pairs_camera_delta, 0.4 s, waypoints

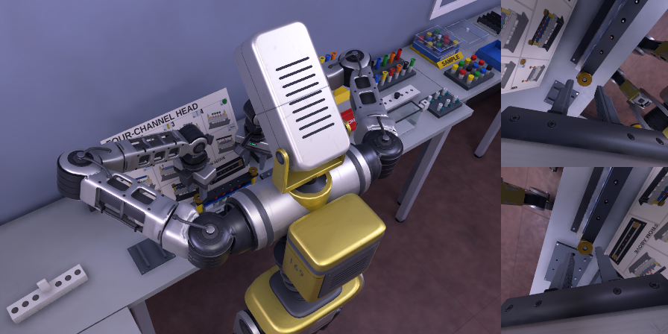R 12 -11 1370, -3 65 76, -95 -27 19, 36. L -149 69 1291, -3 65 76, 81 47 -36, 36. Base. Camera 1216, 3 -65 -76

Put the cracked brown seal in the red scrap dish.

R: position x=+35 y=-11 z=+24 rotation rx=+1.3 ry=-27.9 rz=-32.9 | L: position x=-21 y=+21 z=-49 rotation rx=+1.4 ry=-27.5 rz=-32.2 | base forward=+0 left=+0 turn_left=+0.0
